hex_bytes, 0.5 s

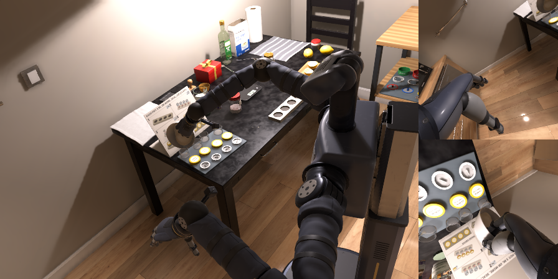R -237 961 1348, -6 42 91, -61 70 -37, 0, tips 15 39 124, 21 54 124, 5 51 125, -12 52 122, -27 57 109. L -217 846 621, 0 100 0, 85 0 -53, 96, tips 15 12 123, 21 -106 124, 4 -106 125, -13 -107 122, -28 -104 102. Base. Camera 1875, -9 61 78, 99 15 0

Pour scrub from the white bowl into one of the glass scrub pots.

800800800800800800FF080080080080080D8068008008008008008008087F0800800800800800800800000800800800800800800800800800800800800800800800800800800
